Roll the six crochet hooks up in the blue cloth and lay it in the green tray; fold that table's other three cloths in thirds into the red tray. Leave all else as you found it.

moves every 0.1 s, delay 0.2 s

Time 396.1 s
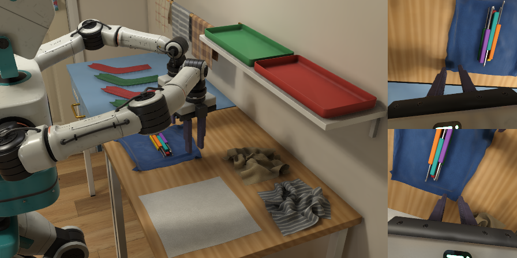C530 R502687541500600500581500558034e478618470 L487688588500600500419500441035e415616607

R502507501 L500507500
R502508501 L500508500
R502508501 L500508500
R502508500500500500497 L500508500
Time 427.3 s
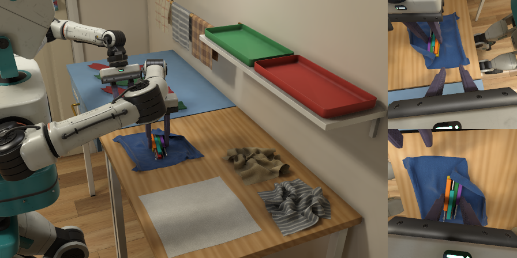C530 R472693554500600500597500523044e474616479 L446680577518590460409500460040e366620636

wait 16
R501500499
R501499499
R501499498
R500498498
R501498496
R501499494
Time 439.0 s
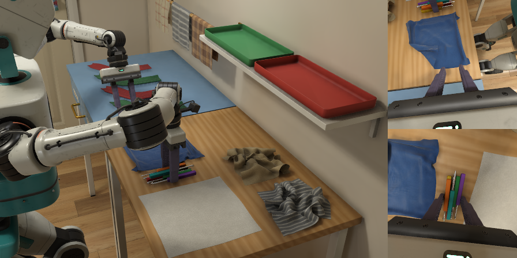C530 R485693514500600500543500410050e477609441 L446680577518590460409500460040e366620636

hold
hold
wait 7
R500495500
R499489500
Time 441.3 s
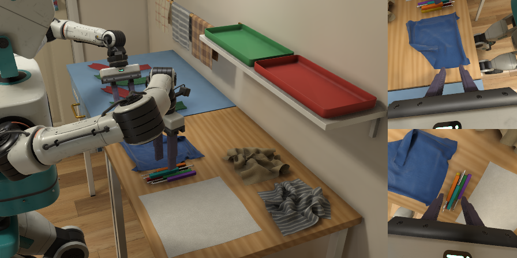C530 R481683515500600500569500427049e476606440 L446680577518590460409500460040e366620636

R491500502500484500500 L500501500501499500500
R491499502500485500497 L499501499502498501500
R491499502500485500500 L498501497503498502500
R491500502500485500500 L497501497503499502500
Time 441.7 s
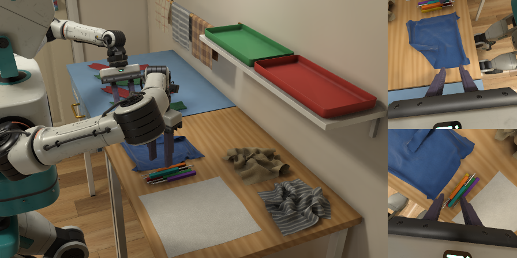C530 R477682515500600500584500446046e476606441 L446680577518590461409500459040e366619636

R492500503500485500500 L497502497503499502500
R493499503500485500497e499498503 L497502496503498501500
R493500503501486500500 L497501496503498501500
R493500503502487501500 L497501496503498502500
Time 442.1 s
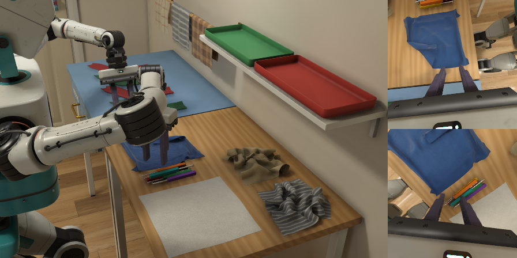C530 R473682517500600500595500467043e476606442 L444681576516593466410499456040e368618635

R494500503502488501500 L496502496503498502500
R493501503502488500500 L496503496503498501500
R492501504502488500500 L496502496503498501500
R493501504502488501497 L497502495503499502500
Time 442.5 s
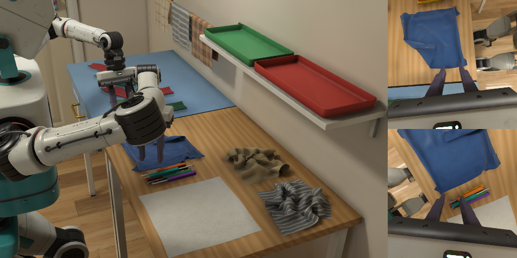C530 R470682518500600502599501487043e477607442 L443681574515594471411499453040e370616635

R494502504502487501500 L497502495503499502500
R493502504502487500500 L496502495503498502497
R493501504502488500500 L495502495503498501500e504492497
R493501504502488500500 L496502496503498501500
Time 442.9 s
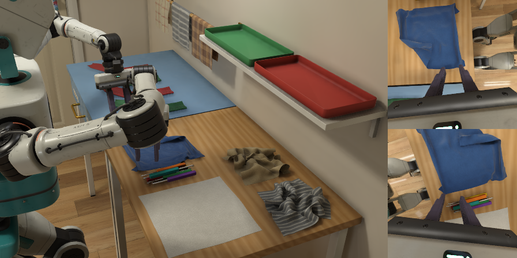C530 R467683519498600505600502507040e477609442 L441682572513596476413499451040e373614633

R493501504502488500500 L497502496502498502500
R494501504502488501500 L496502496502498502500
R494501503502487501500 L496502496503498502500
R494501503502487500497 L497502496503499502500
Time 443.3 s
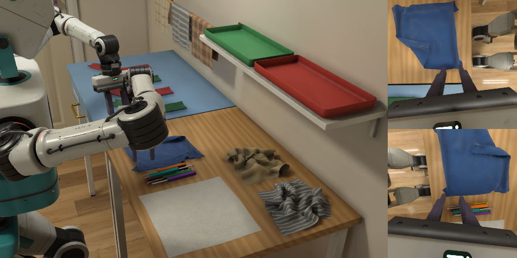C530 R464683521497600508597501525040e478610442 L440683570511597480414499448037e375611632

R495501503502488500500 L498501497503499501500
R496501503502488501500 L498501497503498501500
R496501502502488501496e501503498 L498501497503498502500
R497501501502489500500e500501498 L498501498503498502500
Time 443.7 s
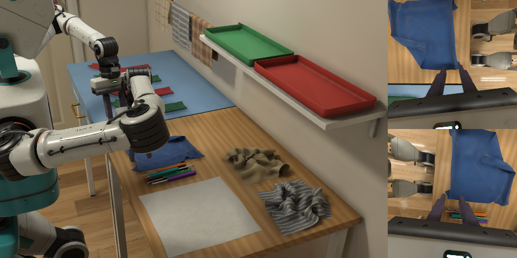C530 R461684523494599510590501544040e479613442 L438684568510598485416500446037e379609630

R498501501501493500500
hold
hold
hold
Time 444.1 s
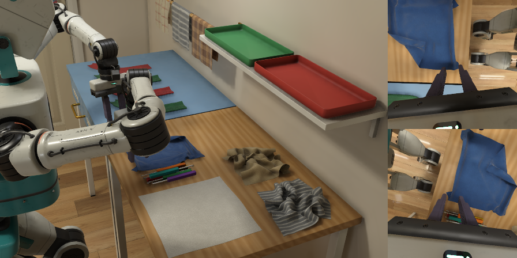C530 R460684523492599511583500556036e479613442 L438684568508599488417500444037e381608629

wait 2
R499503499498500499500 L499503499
R499506499496499497500 L499506498501501500500
R498508500496499496500 L498509497
R498509499496499497503 L497510496501501501500
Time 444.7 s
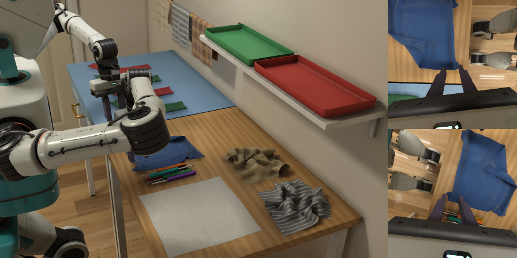C530 R460685523493599509583500555036e479612444 L438685567508599488417500445037e381608629

R498510499495499497500 L498510497
R498510500495499497500 L499510498
R498509500497500498500 L499509499
R499509500 L500508499
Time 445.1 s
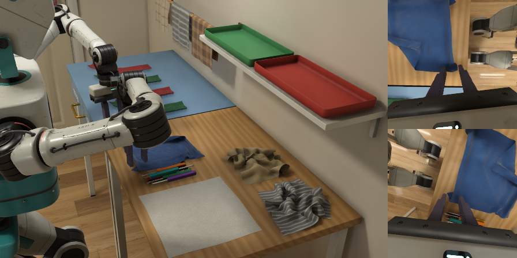C530 R459689523499600502582500557036e479612450 L437689566507599489416500446037e383610629

R500508500 L500507499
R500506500 L500506499
R500503500
hold
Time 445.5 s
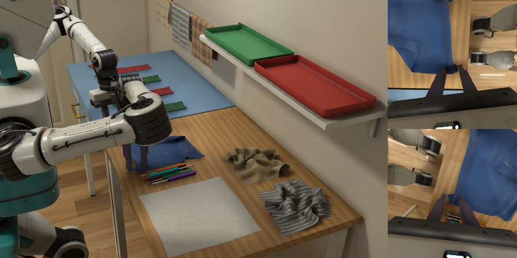C530 R459693523500600500582500557039e479613451 L437693566507599489416500446037e384611629

hold
R500500500
R500502500 L500501500
R500503500 L500502500
R500504500 L500503500
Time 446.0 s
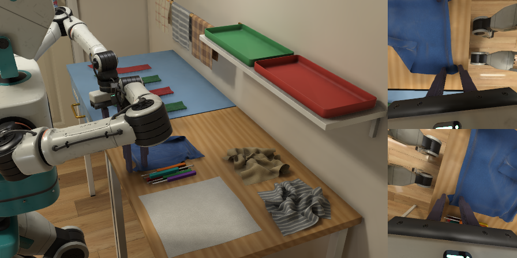C530 R459694523500600500582500557039e479614451 L437693566507599489416500446037e385611629

R500504500 L500502500
R500505500500500500497 L500503500
R500505500500500500495 L501503500500501500495
R501504500
